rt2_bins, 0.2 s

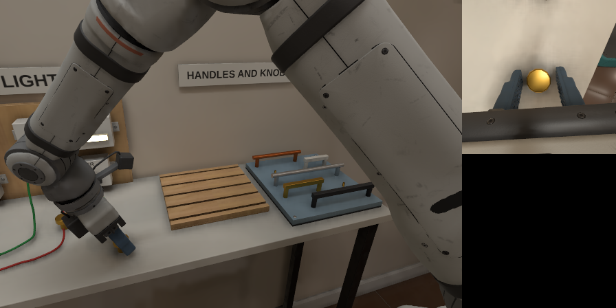R 547 225 23, 4 -37 -93, -99 -12 0, 42. Camera 96 317 412, 71 -55 -43, -60 -80 3

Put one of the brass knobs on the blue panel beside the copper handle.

0 128 128 127 168 133 129 157
